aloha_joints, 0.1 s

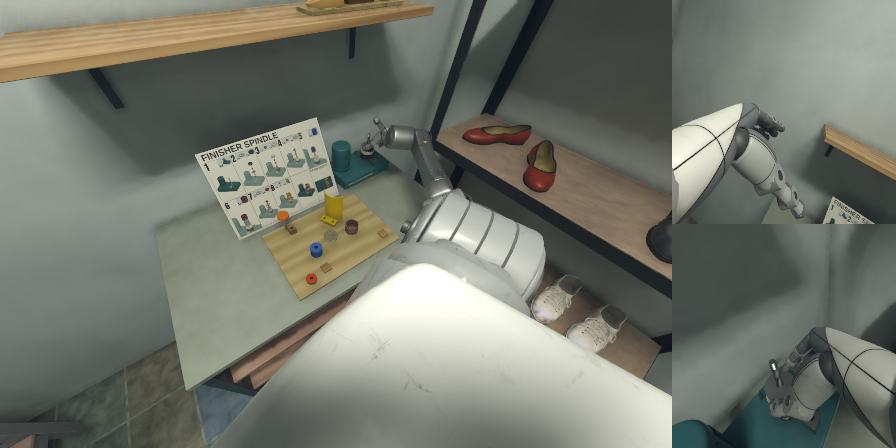R joints 3 50 40 58 -140 41 -129, 529 -863 120, 71 4 -71, 6 -100 0, 29, tips 13 17 134, 16 77 135, 7 49 67, -11 47 60. L joints 58 50 1 141 -128 96 -72, 505 106 562, 48 -77 -43, -88 -42 -23, 104, tips 9 10 133, 25 -112 135, 6 -113 135, -11 -113 131. Torso joints 819. Base. Head -53 50. Camera 101 -63 673, 38 -51 -77, -80 -60 0
[1.013, 0.875, 0.009, 2.452, -2.228, 1.676, -1.265, 1.00, 0.009, 0.010, 0.133, 0.025, -0.112, 0.135, 0.006, -0.113, 0.135, -0.011, -0.113, 0.131, 0.052, 0.868, 0.703, 1.015, -2.440, 0.712, -2.251, 0.28, 0.013, 0.017, 0.134, 0.016, 0.077, 0.135, 0.007, 0.049, 0.067, -0.011, 0.047, 0.060, 0.819, 0.000, 0.000, 0.000, -0.921, 0.880]

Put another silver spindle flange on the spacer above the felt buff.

[1.013, 0.875, 0.009, 2.452, -2.228, 1.676, -1.265, 1.00, 0.009, 0.010, 0.133, 0.025, -0.112, 0.135, 0.006, -0.113, 0.135, -0.011, -0.113, 0.131, 0.053, 0.868, 0.703, 1.013, -2.442, 0.711, -2.250, 0.14, 0.013, 0.021, 0.134, 0.017, 0.074, 0.135, 0.007, 0.049, 0.068, -0.011, 0.046, 0.061, 0.819, 0.000, 0.000, 0.000, -0.921, 0.880]
